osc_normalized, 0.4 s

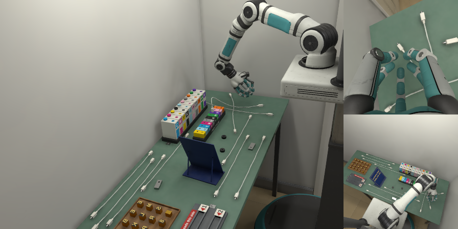R 445 -295 903, -60 -22 -77, 72 27 -64, 28, tips 0 -22 147, 21 -7 147, 13 18 147, -13 17 147, -21 -7 147. Base. Camera -80 1467 1775, 46 -75 -48, -87 -48 -10

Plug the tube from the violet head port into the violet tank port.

[-0.243, -0.120, -0.317, 0.002, -0.008, 0.169, 0.65, 0.000, 0.000, 0.000, 0.000, 0.000, 0.000, 0.000, 0.000, 0.000, 0.000, 0.000, 0.000, 0.000, 0.000, 0.000, 0.000, 0.000, 0.000]
